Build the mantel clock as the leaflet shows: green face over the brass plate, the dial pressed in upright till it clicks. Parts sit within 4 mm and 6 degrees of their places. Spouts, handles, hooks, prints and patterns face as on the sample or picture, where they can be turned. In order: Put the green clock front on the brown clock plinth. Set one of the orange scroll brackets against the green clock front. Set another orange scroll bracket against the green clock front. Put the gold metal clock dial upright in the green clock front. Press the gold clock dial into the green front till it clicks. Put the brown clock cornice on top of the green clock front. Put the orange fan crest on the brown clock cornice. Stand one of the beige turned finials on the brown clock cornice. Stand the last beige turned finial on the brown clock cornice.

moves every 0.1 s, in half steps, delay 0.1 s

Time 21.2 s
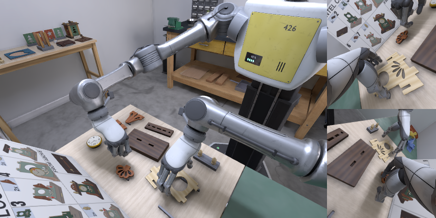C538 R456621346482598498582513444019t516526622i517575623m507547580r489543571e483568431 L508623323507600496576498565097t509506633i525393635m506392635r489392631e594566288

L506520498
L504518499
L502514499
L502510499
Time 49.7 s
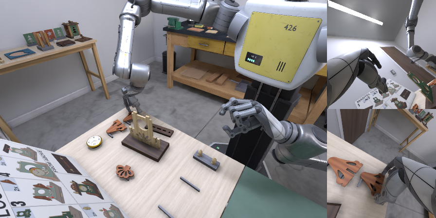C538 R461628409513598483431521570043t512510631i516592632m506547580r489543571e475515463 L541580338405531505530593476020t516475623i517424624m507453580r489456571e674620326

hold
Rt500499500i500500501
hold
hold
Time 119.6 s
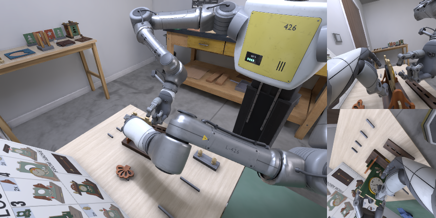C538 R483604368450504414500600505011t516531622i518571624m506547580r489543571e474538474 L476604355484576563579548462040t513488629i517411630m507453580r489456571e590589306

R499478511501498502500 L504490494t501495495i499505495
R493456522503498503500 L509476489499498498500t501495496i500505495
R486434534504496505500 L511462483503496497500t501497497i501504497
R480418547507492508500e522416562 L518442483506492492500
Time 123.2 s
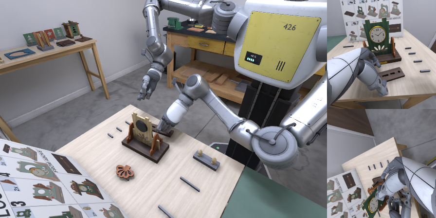C538 R473599403474515405466591523012t516531622i518571624m506547580r489543571e490517510 L495626382455587518541502591028t515480622i517419623m507453581r489457572e578594325

L502500499
L498506501
L496512501502500499500
L494516502
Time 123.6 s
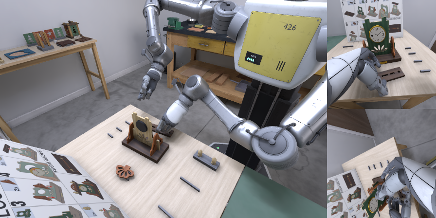C538 R473599402474515405466591523012t516531622i518571624m506547580r489543571e490517510 L494627383455587518542502591028t515480622i517419623m507453581r489457572e578594326

L494518502
L493516505
L495512504
L497510503
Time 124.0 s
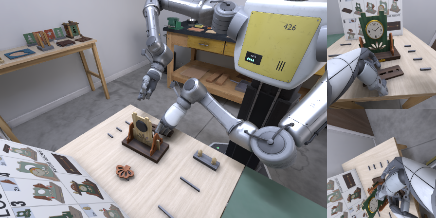C538 R473599403474515405466591523012t516531622i518571624m506547580r489543571e490517510 L492631383455587519541501591028t515480622i517419623m507453581r489457572e578595327

L499506503
L500502500
hold
L502500499
Lt500500501
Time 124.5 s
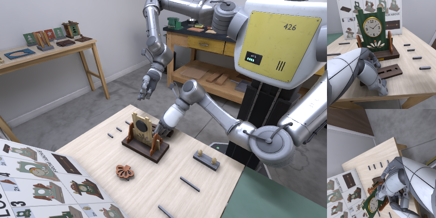C538 R473599403474515405466591523012t516531622i518571624m506547580r489543571e490517510 L492632384455587519542501591027t515479622i517419623m507453581r489457572e578596328

hold
Lt500499501i500502500
L500502500t501495500i500505500
Lt501492500i500508500
Lt502489500i501510500
Lt500499500i500502499r500500499
L503500497t500494499i501508497m500500497r500500497
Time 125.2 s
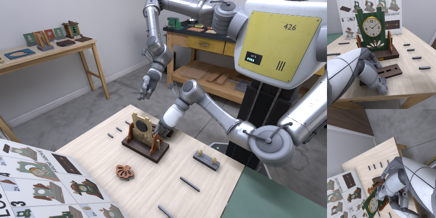C538 R473599403474515405466591523012t516531622i518571624m506547580r489543571e490517510 L491633384455587519542501591019t516474622i517425624m507453581r489457572e578596328

Lt501486496i503515493
Lt501482495i503518492m500500496r500500497
Lt501482495i503517493m500500497r500500497
Lt501486497i502513496m500500497r500500497
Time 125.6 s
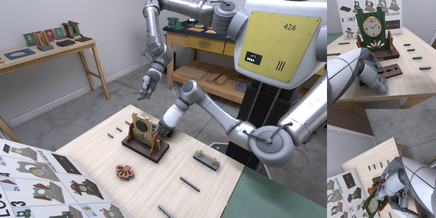C538 R473599403474515405466591523012t516531622i518571624m506547580r489543571e490517510 L491633384455587519541501591018t516474621i518427622m507453576r489457568e578596328

Lt500492499i501508498m500500497r500500497
L503498501t500492499m500500497r500499497
L503494501t500492499m500500497r500499497
L503490501t500492499m500500497r500499497
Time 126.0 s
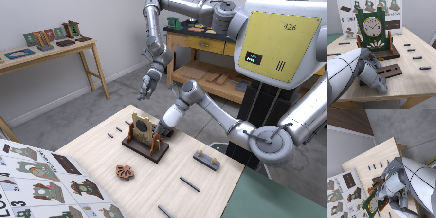C538 R473599402474515405466591523012t516531622i518571624m506547580r489543571e490517510 L492633384455587519541501591019t516474622i517426623m507453573r489456564e578596328

L503474497e490486495
L502458493t500491498m500500497r500499498e488478489
L501432489500502500500e486472484
L499414485500504500500e483466481
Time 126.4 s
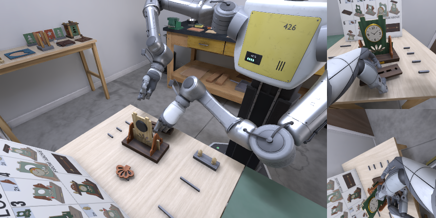C538 R473599403474514405466591523012t516531622i518571624m506547580r489543571e490517510 L491625382455587519542501591019t516474622i517426623m507453569r489455561e576592326

L497396480t500491498i501508498m500499498r500499499e479458476
L495390474499504503500e478452474
L493386473499506503500t501489498i502510497m500499499e474430462
L489388468500506500500t501487497i502513496e467392448
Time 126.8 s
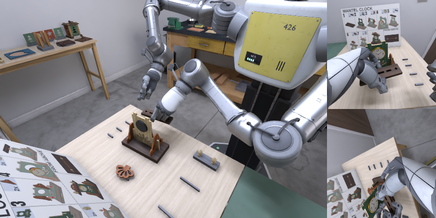C538 R473599403474515405466591523012t516531622i518571624m506547580r489543571e490517510 L490603378455587520545502589019t516474622i517426623m507452567r489454560e572582320

L481394462500506500500t501486497i502515495e473384446
L474404454500506500500t501484496i502516494e486410458
L467432448501506497500t501485496i503515494e500446468
L461464444501504497500t500491498i501509497e507466472
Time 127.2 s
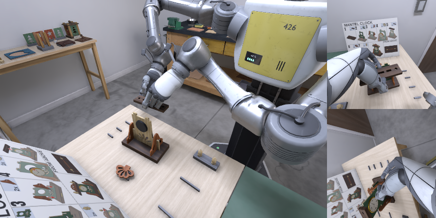C538 R473599403474514405466591523012t516531622i518571624m506547580r489543571e490517510 L484584369457587523549501587018t516474622i517426623m507452567r489454560e569563310

L464498451t500491498e510486480
L474522462502502499500t501489497i502511496
L486528477t501487496i502513495
L496518489t501485496i503515494
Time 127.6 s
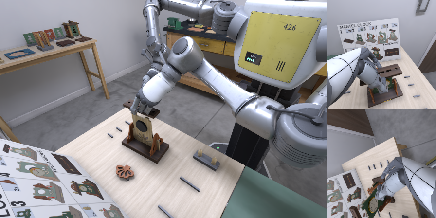C538 R473599402474515405466591523012t516531622i518571624m506547580r489543571e490517510 L478587361459588524550500587019t516474622i518426623m507452567r489454560e571562307

L501508497t500490498i501510497
Lt500492499i501508498
Lt500492498
Lt500492498i501509497
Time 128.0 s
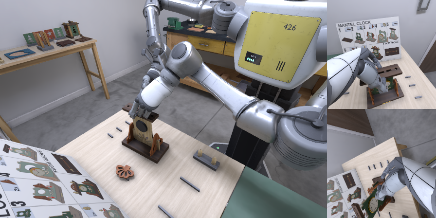C538 R473599403474515405466591523012t516531622i518571624m506547580r489543571e491517510 L478588361458588524550500587019t516474622i517426624m507452567r489454560e571563307

Lt500492498
L504500501
L505504502
L503508503
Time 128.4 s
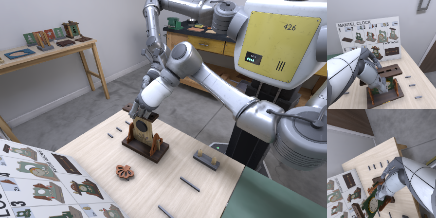C538 R473599403474515405466591523012t516531622i518571624m506547580r489543571e490517510 L478589361458587524550500587019t516474622i517426624m507452567r489454560e571564307

L503512503
L504512501
L504510499
L504506499
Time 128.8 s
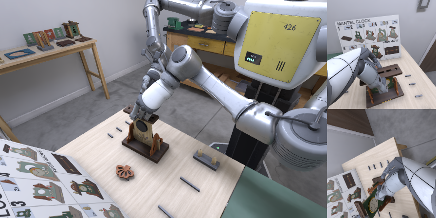C538 R473599403474515405466591523012t516531622i518571624m506547580r489543571e490517510 L478591361458587524550500587019t516474622i517426623m507452567r489454560e572565307

L504506499t501489498i502510497
L502502499t500491498i501509497
L502500499t500491498i501508497
Lt500491498
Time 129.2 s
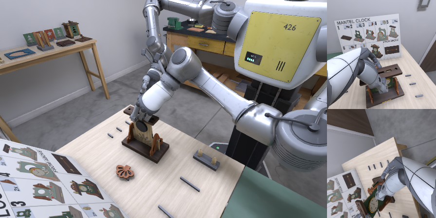C538 R473599403474515405466591523012t516531622i518571624m506547580r489543571e490517510 L478592361458587524550500587019t516474622i517426623m507452567r489454560e572566308

Lt500491498
hold
L503500501498500501500
L503502501
L503506501498498501500
L503508501
L503506501
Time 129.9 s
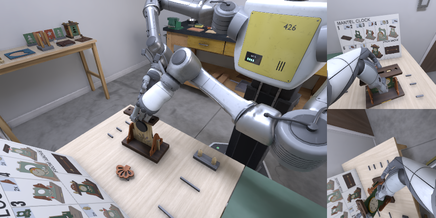C538 R473599403474515405466591523012t516531622i518571624m506547580r489543571e490517510 L478593361458588523549501587019t516474621i517426623m507452567r489454560e572566308

L503506501498500501500t501490498i502510497
Lt501488497i502512496
L503504501t501486497i502514495
Lt501484496i502516494
